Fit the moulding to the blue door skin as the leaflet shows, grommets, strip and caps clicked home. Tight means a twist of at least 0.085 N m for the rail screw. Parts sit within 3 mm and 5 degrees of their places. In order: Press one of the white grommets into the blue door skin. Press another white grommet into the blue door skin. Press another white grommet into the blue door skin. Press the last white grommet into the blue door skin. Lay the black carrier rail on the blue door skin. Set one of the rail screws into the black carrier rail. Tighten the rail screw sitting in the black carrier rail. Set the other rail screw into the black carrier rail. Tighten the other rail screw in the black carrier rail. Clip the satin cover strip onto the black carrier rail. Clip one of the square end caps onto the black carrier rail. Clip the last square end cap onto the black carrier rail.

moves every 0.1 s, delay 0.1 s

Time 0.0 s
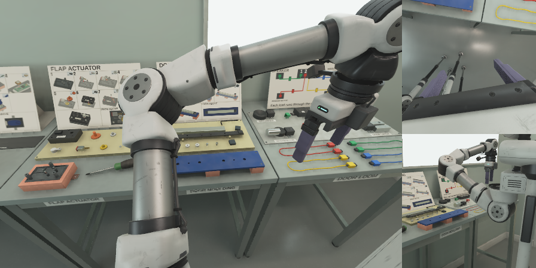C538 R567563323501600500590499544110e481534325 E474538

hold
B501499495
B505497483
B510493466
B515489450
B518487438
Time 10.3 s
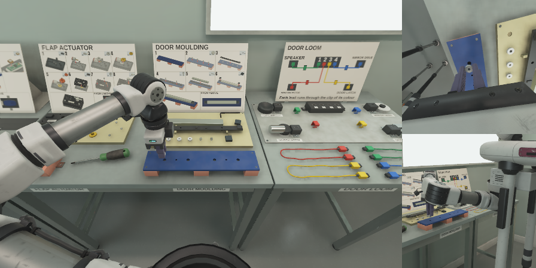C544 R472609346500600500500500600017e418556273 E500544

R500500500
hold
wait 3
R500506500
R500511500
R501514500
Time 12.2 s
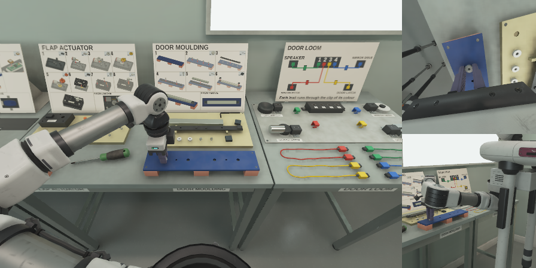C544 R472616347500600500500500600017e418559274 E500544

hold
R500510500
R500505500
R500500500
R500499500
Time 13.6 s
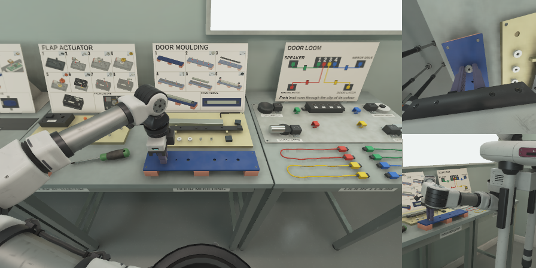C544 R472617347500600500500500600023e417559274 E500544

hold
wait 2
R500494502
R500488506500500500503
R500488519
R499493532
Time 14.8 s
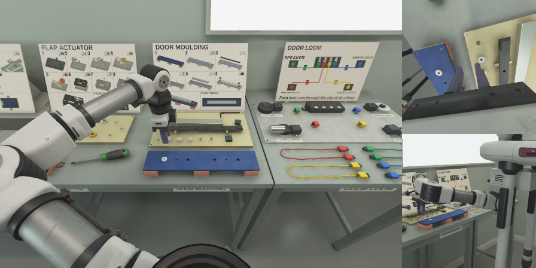C544 R472613369500600499500501600028e424558290 E500544

R500508518
R499508509
R499505504
hold
hold
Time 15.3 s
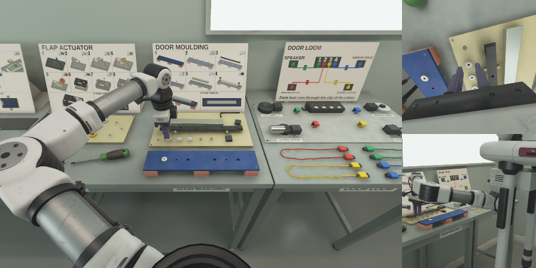C544 R471616376500600500500500600028e427560296 E500544

hold
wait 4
R500506499
R500511499
R500514499
R500512500
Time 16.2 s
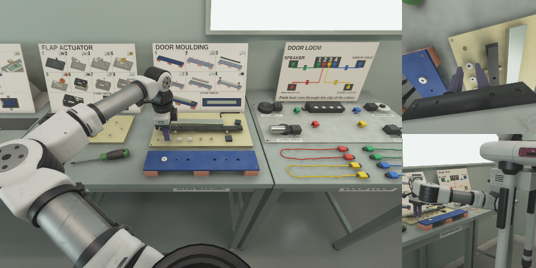C544 R471618375500600500500500600028e427561296 E500544

R500508500
R500505500
hold
hold
hold
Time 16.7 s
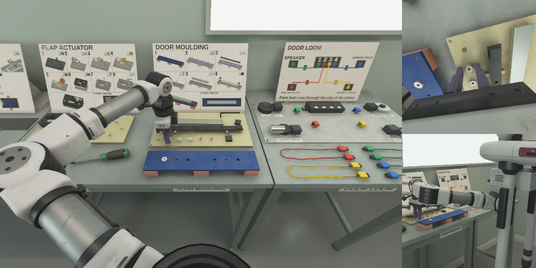C544 R471622375500600500500500600028e427563296 E500544

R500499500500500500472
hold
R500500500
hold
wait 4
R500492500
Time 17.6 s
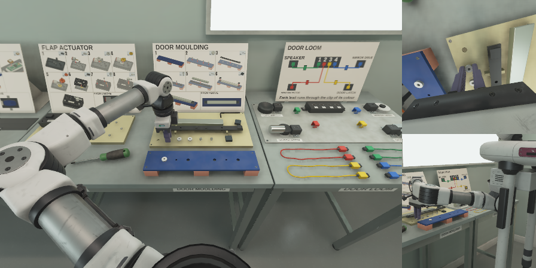C544 R471621375500600500500500600017e427563296 E500544

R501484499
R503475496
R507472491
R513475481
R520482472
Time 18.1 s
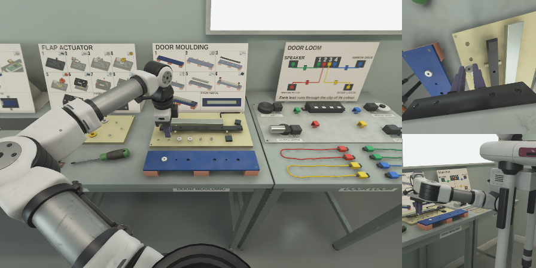C544 R473611373500600500500500600018e427558295 E500544

R526491464
R529496460e494498488
R529500459
R527501462
R522502469
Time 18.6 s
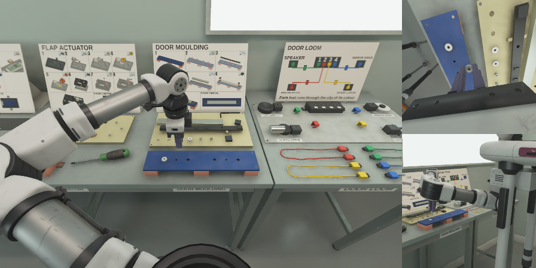C544 R486608354500600500500500600017e424555289 E500544

R516503478
R509504488
R504504495
hold
hold
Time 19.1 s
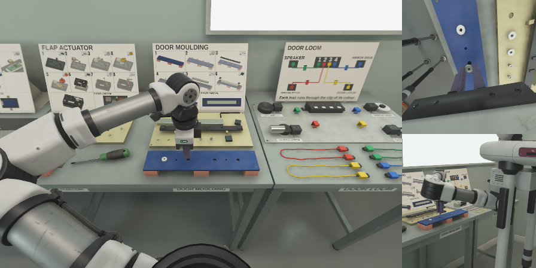C544 R492610346500600500500500600017e423554287 E500544

hold
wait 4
R500506501
R500511501
R500514501
R500511500
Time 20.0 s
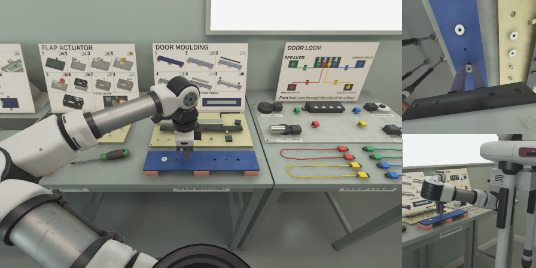C544 R492612347500600500500500600017e423555287 E500544

R500508500
R500505500
hold
hold
hold
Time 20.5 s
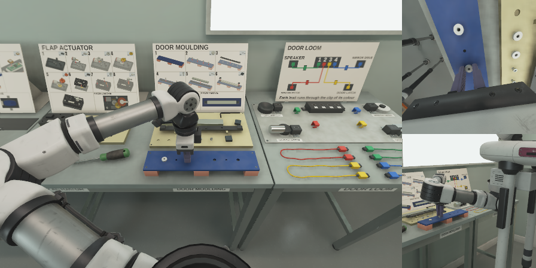C544 R492615347500600500500500600017e423557287 E500544

hold
R500503500
R500507500
R500509500
R500510500
R500511500
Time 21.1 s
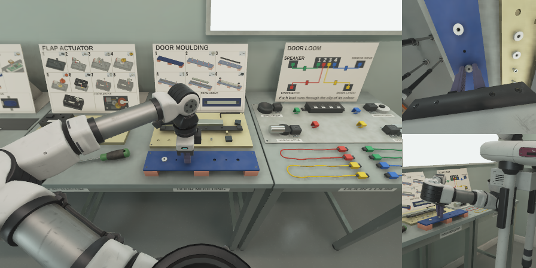C544 R492616347500600500500500600017e423558288 E500544

R500510500
R500505500
R500500500
R500499500
R500498501
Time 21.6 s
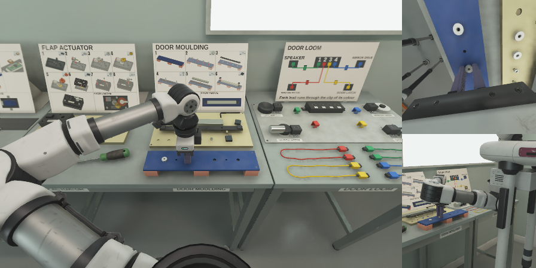C544 R492617346500600500500500600017e423558287 E500544

R500497501
hold
hold
R500499501
R500500501501500500510
R500501501500500500508
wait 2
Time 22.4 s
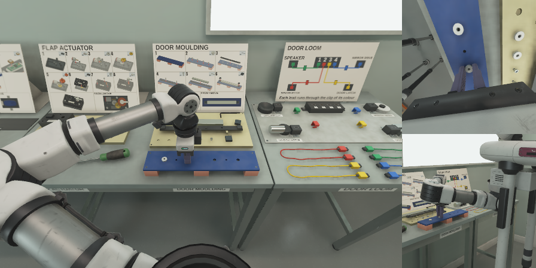C544 R492617347500600500500500600022e423558288 E500544

hold
hold
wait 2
R499493501
R498487506500500500503
R493488519
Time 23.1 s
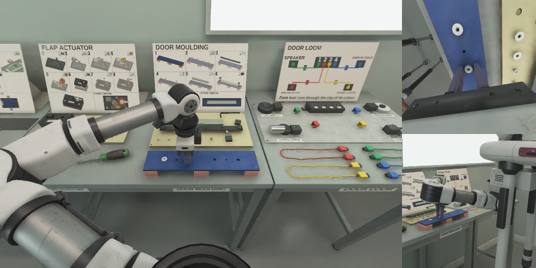C544 R492616347500600500500500600025e423557288 E500544

R488494533
R485498543
R484500545
R485500543
R487501538
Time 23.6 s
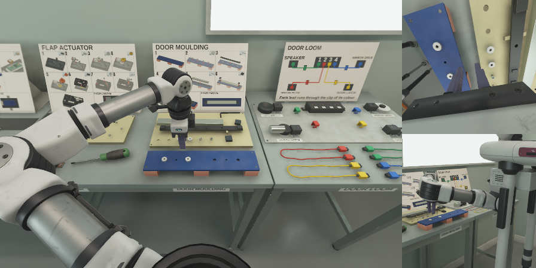C544 R487613363500600499500501600028e427557294 E500544

R490505528
R494509518
R497508509
R499505503
hold
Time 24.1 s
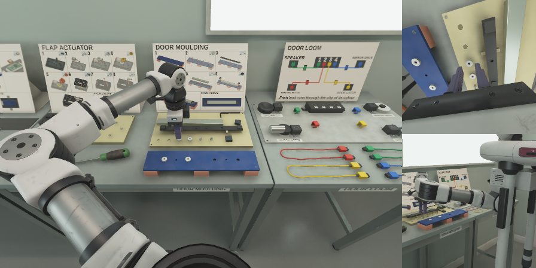C544 R482615375500600499500501600028e431559301 E500544

R500501500
hold
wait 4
R500505499
R500510499
R500514499
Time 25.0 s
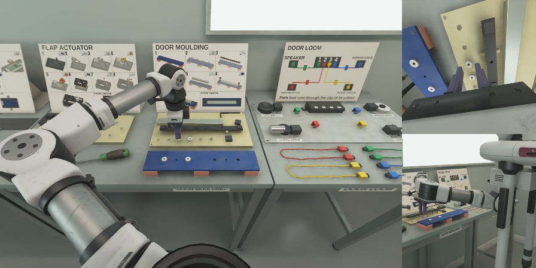C544 R482616376500600500500500600028e430560301 E500544

R500513500
R500509500
R500504500
R500501500
R500501500500500500472
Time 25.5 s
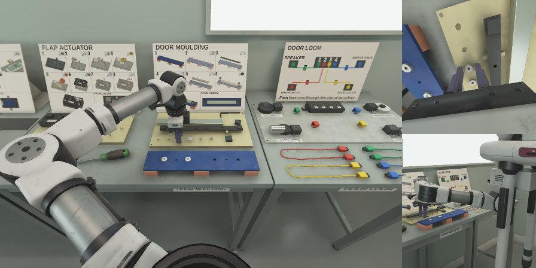C544 R482621375500600500500500600028e430562301 E500544

hold
hold
hold
hold
hold
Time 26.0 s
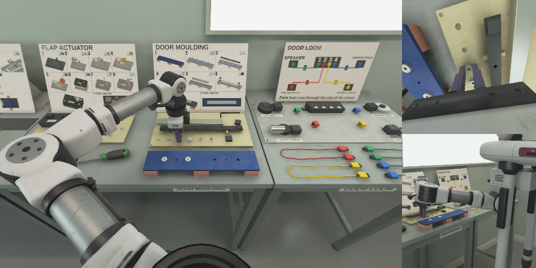C544 R482622375500600500500500600017e430562301 E500544

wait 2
R500490500
R501480499
R505471495
R512470489
R523476479
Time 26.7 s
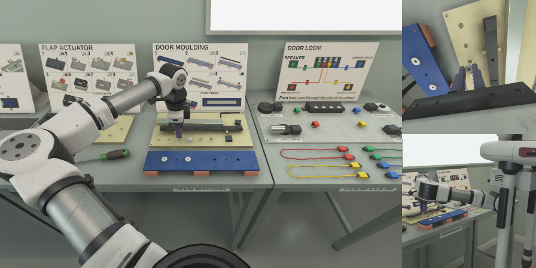C544 R483613374500600500500500600017e430559300 E500544

R533486470
R540494465
R544498463
R544500462500500500500
R542500463
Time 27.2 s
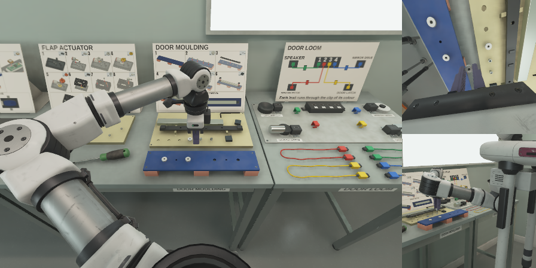C544 R501608358500600500500500600017e431553300 E500544

R534501470
R525503478
R514504488
R507504495
hold
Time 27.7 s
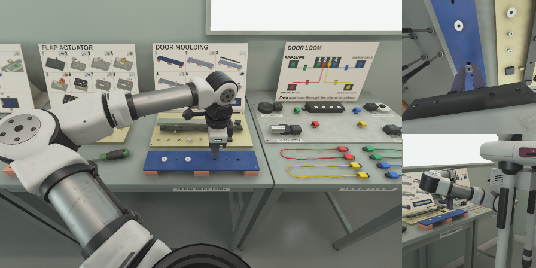C544 R515609347500600500500500600017e435550303 E500544

hold
hold
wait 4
R500506500
R500512499
R501514499
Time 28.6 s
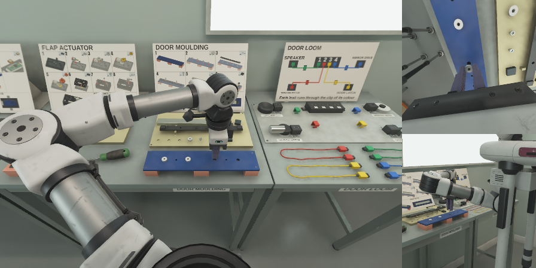C544 R515611347500600500500500600017e435551304 E500544

R501512500
R500508500
R500505500
hold
hold
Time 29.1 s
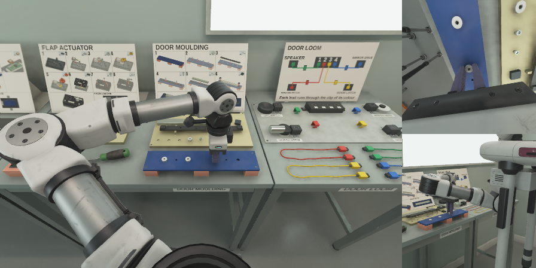C544 R515615346500600500500500600017e435553304 E500544

R500500500
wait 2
R500504500
R500507500
R500509500
R500510500
hold
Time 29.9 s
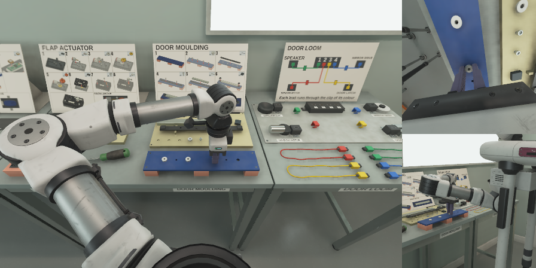C544 R515617347500600500500500600017e435554305 E500544

hold
R500504500
R500500500
R500498500
R500497500
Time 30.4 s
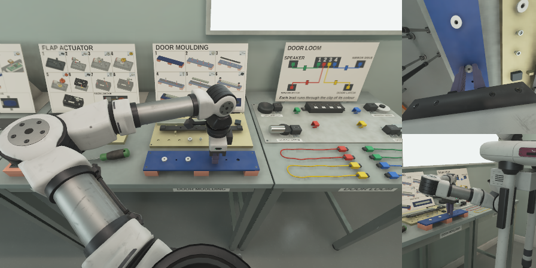C544 R515617346500600500500500600017e435554304 E500544

hold
hold
R500499500
R500500500500500500510
R500501500500500500508
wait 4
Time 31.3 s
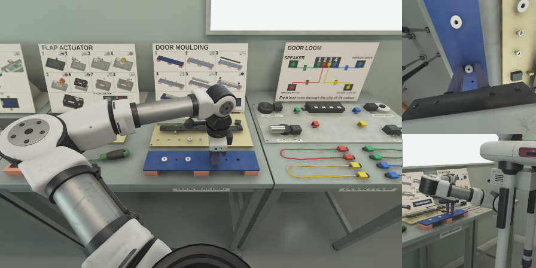C544 R515617346500600500500500600025e435554304 E500544

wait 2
R498492503
R494486507500500500503
R485487520
R475494533
R468499542
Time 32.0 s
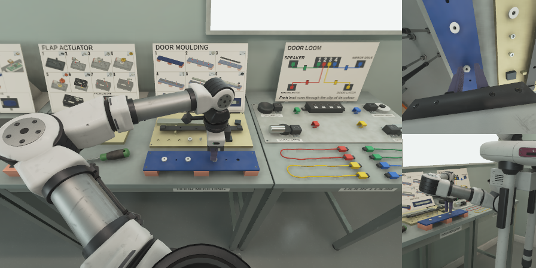C544 R513613350500600500500500600025e434553304 E500544

R466500543
R468500541
R471501537
R478505529
R485508520
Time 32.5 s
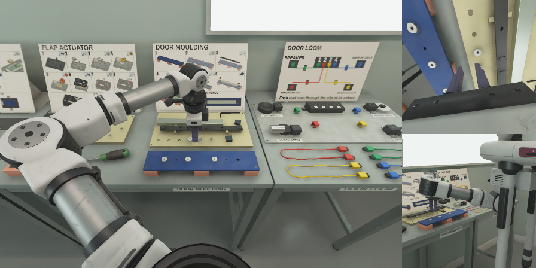C544 R497613370500600500500500600028e434556304 E500544

R493508510
R498505504
R500503500
hold
hold
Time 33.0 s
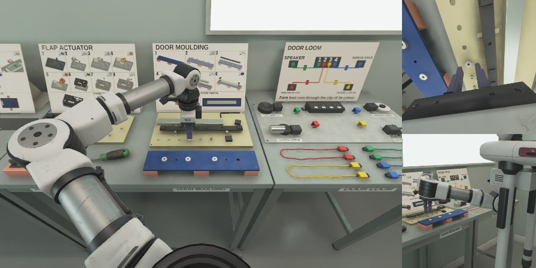C544 R493616376500600500500500600028e435558306 E500544

hold
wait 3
R500505500
R500510500
R500514500
R500512500
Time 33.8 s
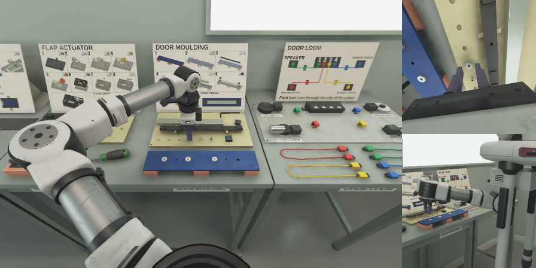C544 R493618375500600500500500600028e434559306 E500544

R500508500
R500505500
hold
hold
hold
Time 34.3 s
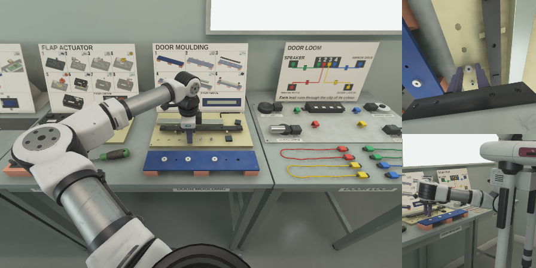C544 R493622375500600500500500600028e434560306 E500544

R500500500500500500472
hold
hold
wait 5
R500491500
R501481499
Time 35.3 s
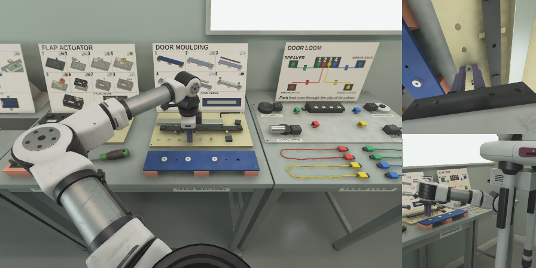C544 R493622375500600500500500600017e434560306 E500544

R505472496
R511470492
R522476485
R533484478
R542492472
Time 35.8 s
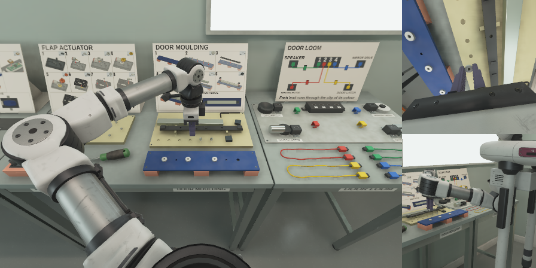C544 R497610372500600500500500600017e435554305 E500544

R545497469
R547500468e513497513
R547500468
R545500470
R542501472
